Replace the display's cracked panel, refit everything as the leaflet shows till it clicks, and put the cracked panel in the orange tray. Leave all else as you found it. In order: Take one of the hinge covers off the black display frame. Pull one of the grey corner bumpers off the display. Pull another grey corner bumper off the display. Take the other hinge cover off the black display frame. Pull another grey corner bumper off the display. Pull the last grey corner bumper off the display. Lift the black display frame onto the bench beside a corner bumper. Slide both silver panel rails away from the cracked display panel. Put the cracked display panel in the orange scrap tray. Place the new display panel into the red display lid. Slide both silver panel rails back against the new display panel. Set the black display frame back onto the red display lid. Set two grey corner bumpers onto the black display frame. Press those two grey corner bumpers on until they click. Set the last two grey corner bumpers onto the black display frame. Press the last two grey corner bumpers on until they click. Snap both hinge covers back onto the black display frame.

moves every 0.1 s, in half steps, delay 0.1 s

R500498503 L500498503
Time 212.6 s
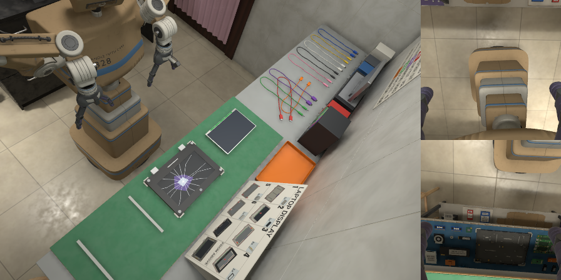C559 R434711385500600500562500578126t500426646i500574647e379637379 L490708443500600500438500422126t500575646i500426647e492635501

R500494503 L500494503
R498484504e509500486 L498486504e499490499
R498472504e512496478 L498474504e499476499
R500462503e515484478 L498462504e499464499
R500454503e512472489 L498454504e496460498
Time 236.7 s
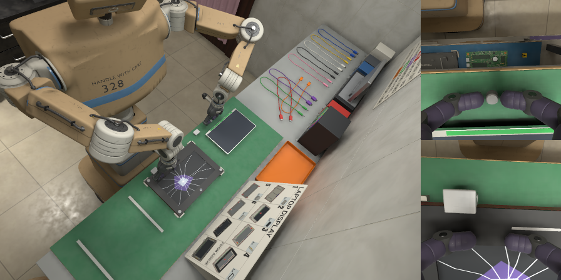C559 R505748347500600500566500575028t500477627i500522628e466645326 L553750419500600500566500575019t500520630i500484630e569649460

R496474498t500493504i500508504 L497456494
R509462492496500496500t500498502i500503502 L503454468499500499500
R525460483492500491500t500502499i500498499 L506464438497500497500
R541476474488500487500 L510480415497500497500i500501500
R554492467484500482500i500497499 L513492404497500494500
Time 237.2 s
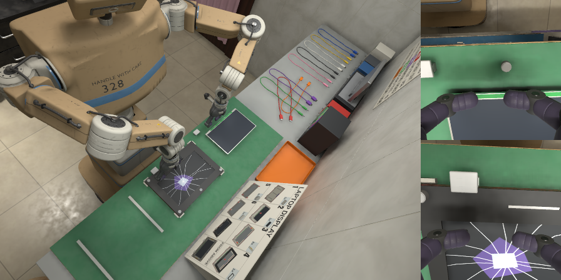C559 R509741344505600496566500575040t500471631i500528632e466640325 L555741409501600498566500575025t500521630i500479630e569644456

R558498463481500479500t500501499 L512498400496500496500
R560498462481500476500e509522513 L512498397495500494500
R560496462481500476500e508536509 L512496397495500494500
R558496463481500479500e508542509 L512496397495500494500
R558498463481500479500 L513496399493500493500
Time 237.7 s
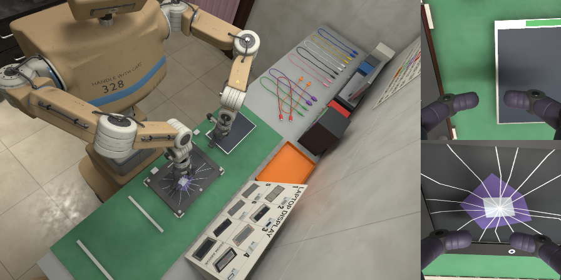C559 R526741333523595480566500575037t500473630i500526631e468644329 L559741382505600495566500575024t500521630i500480630e562645434

R555502466483500478500 L513498402493500493500
R539512475487500482500e502542509 L513498402495502494500
R521524484491500490500e500550506 L511500409495500494500
R506528492e500546506 L507512437495500494500
R500526500 L503526470
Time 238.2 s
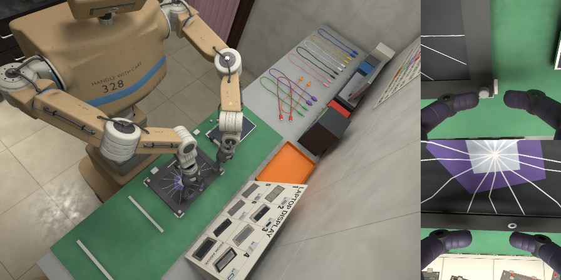C559 R538745326534589469566500575037t500473630i500526631e469654332 L563741356509599492566500575024t500521630i500480630e546649412

R499518501 L502528493
R496514501 L500520500
L497510503
hold
Rt500501501i500498501
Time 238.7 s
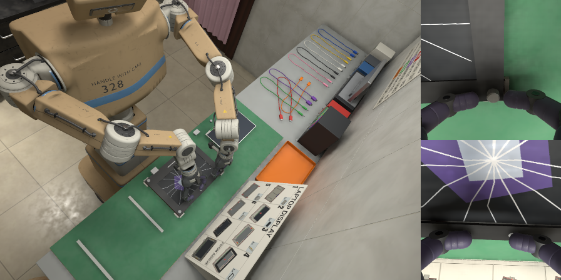C559 R538747326536588468566500575036t500473629i500526629e469658332 L563747353510599491567500575024t500521630i500480630e540655408

Rt500504500i500493499
Rt500507499i500488497
hold
R497508506t500504500i500496499 L498498504
Rt500494504i500511504 L498498507
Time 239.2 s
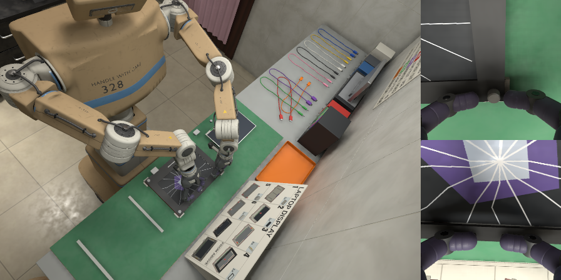C559 R538748325535588468566501575019t500479626i500515626e469658333 L564747353510599491566500575024t500521630i500480630e541656408

Rt500492505i500515505
Rt500491506i500516506
Rt500492505i500513505
Rt500492505i500511505
Rt500492505i500510505 Lt500495500i500505500
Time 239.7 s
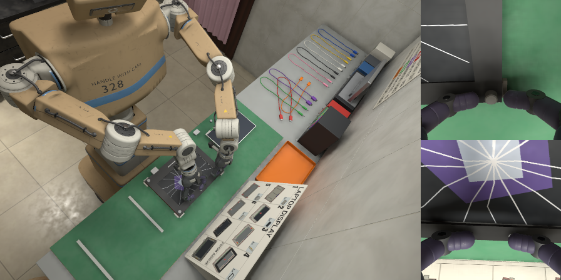C559 R538748326535588468566500575033t500476628i500525629e469658333 L564747354510599490566500575024t500521630i500480630e541655408

Rt500492505
Ri500509505
Lt500497500i500505500
Ri500507505 Li500505500
Lt500497500
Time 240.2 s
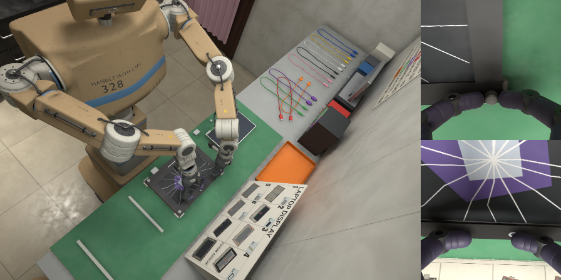C559 R538747326535588468566500575039t500473630i500528630e469658333 L564747354510599490566500575012t500515630i500486630e541656408

Lt500501500i500501500
Rt500495504i500506505 Lt500495497i500509495
Lt500489493i500518488
Ri500505505 Lt500487492i500520486
Rt500496504 L500490503t500492495i500515491
Ri500505504 L500482503t500493497i500512494
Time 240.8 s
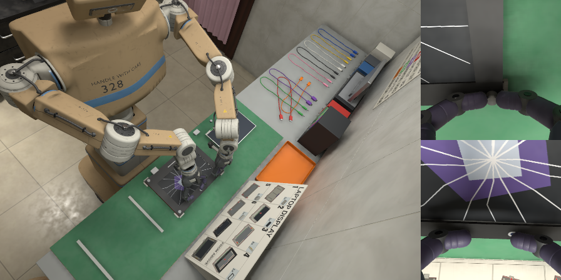C559 R538747326536588469566500575039t500472631i500527631e469658333 L563747354510599491567500575007t500513629i500489630e541656408

L507468510t500493496i500513492
Rt500497503 L520458522t500491495i500516490
Ri500504504 L542462543t500491495i500519488
L559482562t500491495i500515491
Ri500503504 L562500565t500500504i500500504e546488547
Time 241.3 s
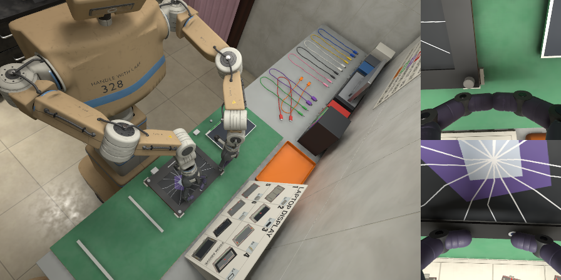C559 R538747326536588469566500575038t500473631i500528631e469658332 L570740360511599490567500575000t500508627i500496627e548650414

L539504543t500499503
L509500513t500498502
Rt500498502i500503503 Lt500498499i500504498
R496498498500500500500 Lt500491494i500514490
Rt500499502 L499498501t500486489i500522482
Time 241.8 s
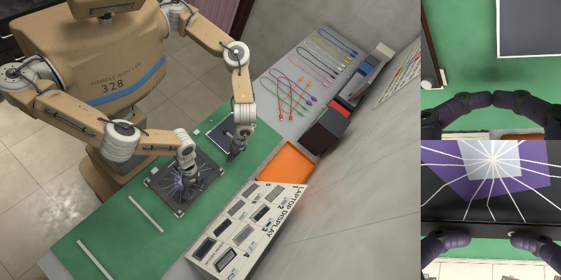C559 R538747326536588469566500575038t500472631i500527631e469658333 L577741367510599490567500575000t500508630i500495631e554648421

Ri500502502 Lt500484488i500524480
Rt500501500 Lt500486489i500522481
Ri500501501 Lt500487489
Rt500502499i500500501 L496496501i500521482
Ri500499500 L492496497t500492492i500515486
Rt500501499 L486498491t500504497i500499495
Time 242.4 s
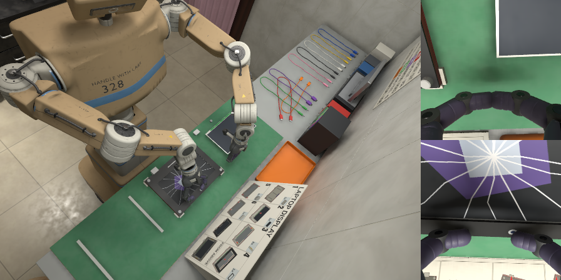C559 R539747326536588468566500575039t500472632i500528632e469657332 L578741368510599490566500575000t500507629i500497629e554648421

Rt500501499i500499500 L481498488t500515502i500483501
Ri500499499 L477498483t500518504i500478503
L471498477t500513503i500482504
L467498473t500504500i500492502
L466498472
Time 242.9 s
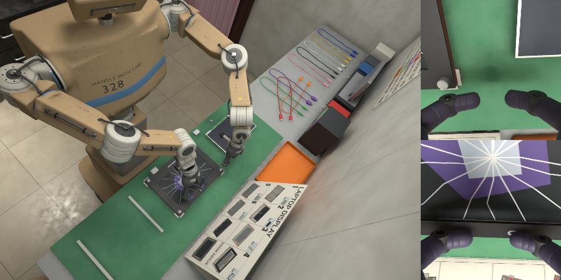C559 R539747326536588468566500575036t500474631i500527631e469657332 L573741363510599490567500575028t500524630i500479630e551649418

R496498501 L467498473t500498500i500501500
L470498476i500501500
Ri500499500 L474498480i500501500
L479498486t500499500i500501500
L483498491t500499500i500501500
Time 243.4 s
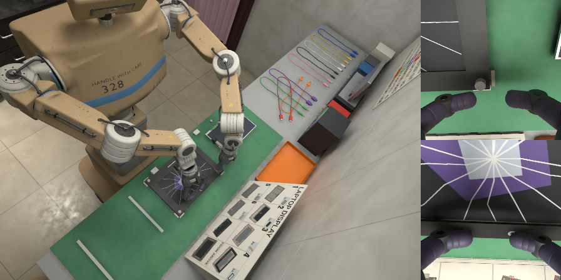C559 R539747326535588469566500575036t500474630i500526631e469657332 L566742356510599491566500575028t500522630i500478631e545650411

L490498495i500501500
Lt500499500
Lt500499500i500501500
hold
hold
Ri500500499 L497506506
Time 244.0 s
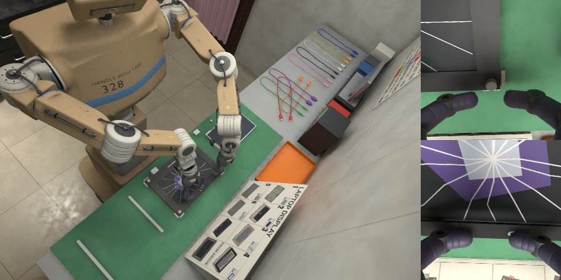C559 R539747326535588469566500575035t500474630i500526631e469657332 L564742354510599491566500575025t500521630i500479630e543651409

L497522506
L498526504
L497520503
Rt500499500i500500501 L497508503
hold
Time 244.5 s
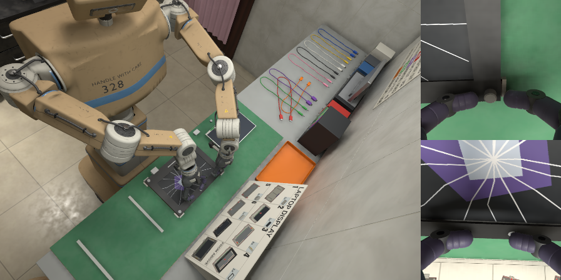C559 R538747326535588468566500575035t500474630i500526630e469657332 L564747354510599491566500575025t500521630i500480630e542655409

L496498504
hold
L496498504501500499500
hold
Ri500501500 Lt500496500i500504501
hold
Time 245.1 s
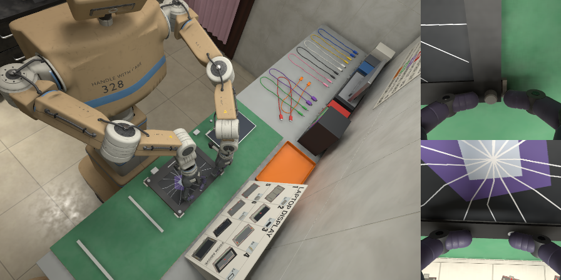C559 R539747326535588469566500575036t500473630i500526631e469657332 L564747354511599491567500575024t500521630i500480630e541655408

Lt500496500i500504501
Lt500497500i500505500
Lt500500499i500505500
Lt500502500
Lt500500499i500501500
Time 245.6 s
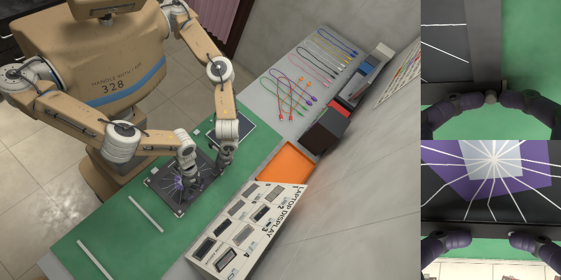C559 R538747326535588468566500575036t500473630i500526630e469657332 L564747354511599491567500575014t500517630i500487630e541655408

Lt500493496i500510494
Lt500486492i500519488
Lt500484491i500523484
L498494504t500487493i500521485
L498484504t500486492i500523484
L502474509i500524483
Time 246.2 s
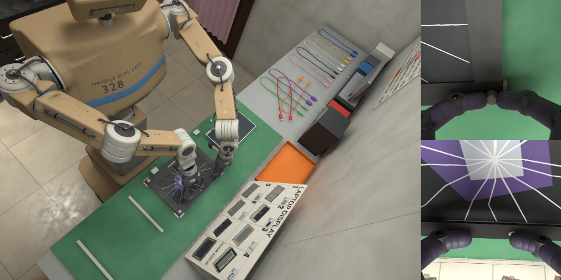C559 R538747326535588468566500575037t500473630i500526630e469657332 L564748354511599491566499575008t500513628i500489629e541655408

Ri500500501 L513462520t500485491i500525482
L531458537
L550474558
L565494571
L562508565e538498544
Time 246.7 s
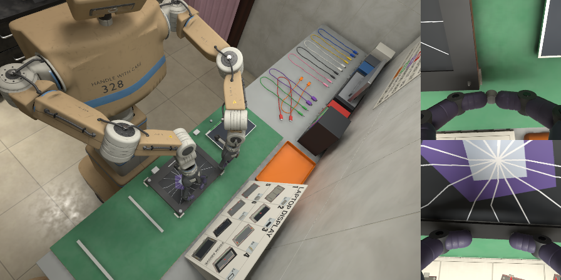C559 R539747326536588469566500575036t500473630i500526630e469657332 L571740361511599491566499575007t500513629i500489630e550649416

Rt500501500 L549520553
Ri500501502 L523530528
L504536510
L496530501
Ri500502502 L494518500
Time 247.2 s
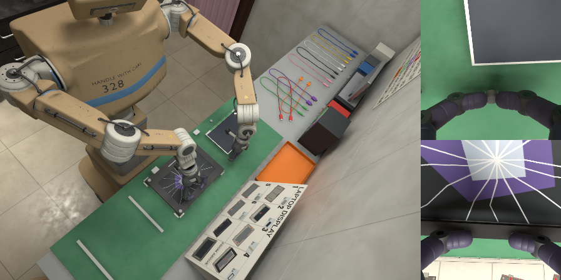C559 R539747326536588469566500575035t500474630i500525630e469657332 L582747372510599491566500575007t500513629i500489630e556652423

L496506501
Ri500502503
hold
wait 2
Ri500503503
L496496498
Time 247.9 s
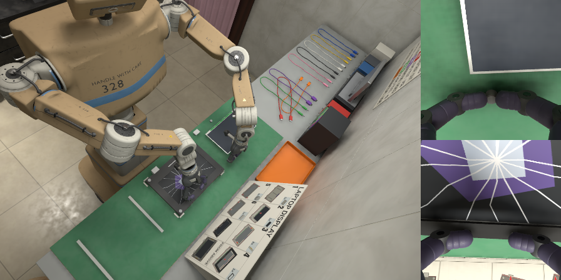C559 R539746326536588469566500575034t500474630i500525630e469657332 L582750372511599491566500575007t500513629i500489630e555654423

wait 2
Ri500504503
hold
Rt500498500i500506503 Lt500487492i500523483
Rt500496500i500508503 L496498501t500494496i500512493
R496504498t500497500 Lt500501500i500500501
R497504500i500508502 Lt500503500i500498500
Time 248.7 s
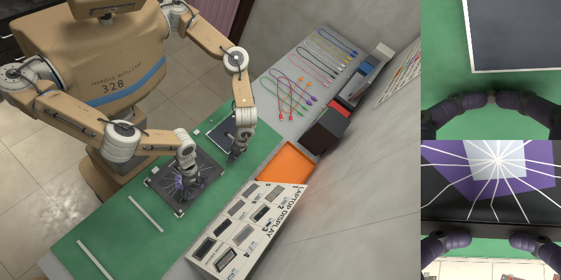C559 R539746326536588469566500575037t500472630i500526630e469657332 L581750372511599491566500575007t500513629i500489630e555654423

Ri500508503 Lt500505500i500495500
R496502501i500508503 L499496501t500508501i500491499
R497498503i500508503 L499494501t500506500
R496486504i500508503 L497478503t500503500i500495500
R491470505501500501500 L494458503
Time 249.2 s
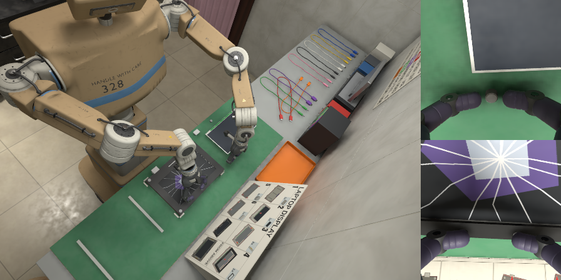C559 R539746326536588469566500575042t500471630i500529630e469657332 L582750371511599491567500575023t500521630i500481630e555654422

R470466514505500506500i500500501 L473452500t500499500
R442478526511500512500i500495499 L443460497503500503500
R426490532515500516500i500494498 L420474495504500504500
R422496533515500519500 L406490491505500506500
R419498536516500521500 L400496491505500506500
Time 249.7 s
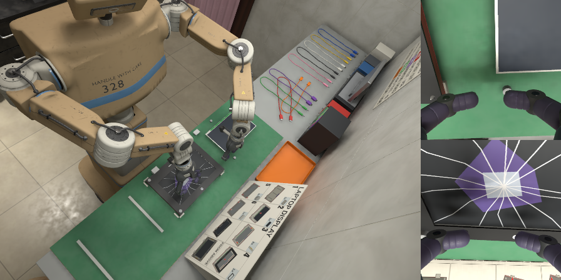C559 R528741331529592475566499575044t500471630i500531632e466652325 L571741371509599492566500575024t500521630i500480630e557647424

R420498537518500519500e486492475 L398498492505500506500e477498469
R420498537518500519500 L397498491505500506500
R421496535516500521500 L400498491505500506500
R420498537516500521500e488486484 L397498491505500506500
R422498536518502519500e489486483 L400498494505500506500
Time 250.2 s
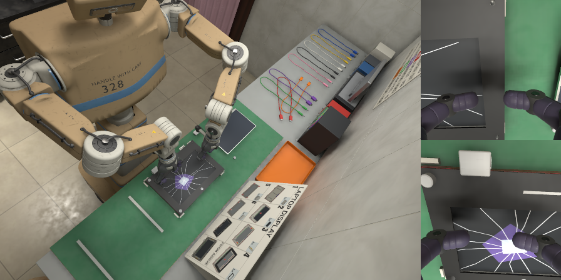C559 R507741341513599489566500575042t500471630i500529631e461650318 L544741368505600496566500575024t500521630i500480630e551647417

R433508531515502516500e488504484 L408504494503500506500
R452520525511500512500 L421514494504500504500
R472526514505500509500 L449524495503500503500
R488528505 L479532500
R497524503 L496532504
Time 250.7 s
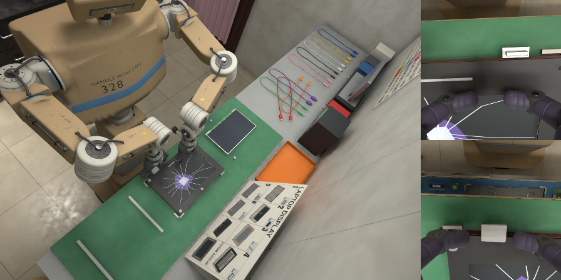C559 R492745348501600500567500575042t500471630i500529631e459651315 L522744366501600500566499575024t500521630i500480630e542651409

R498518504 L500524503
R500510503 L500520503i500501501
L500520503t500497502i500506500
Lt500493500i500512497
L501518504t500490498i500517493
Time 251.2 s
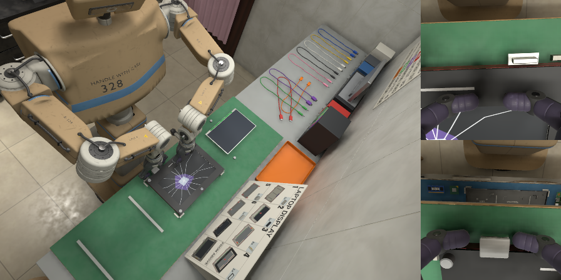C559 R492750348500600500567500574042t500471630i500529631e459654316 L522747365501600500566500575022t500519626i500481627e541653408

Lt500493500i500512496
L496510501t500499503i500502501
R497496500 L493504498t500510508i500485508
R499496499 L490502495t500512509i500482509
L492504497t500513509i500481508
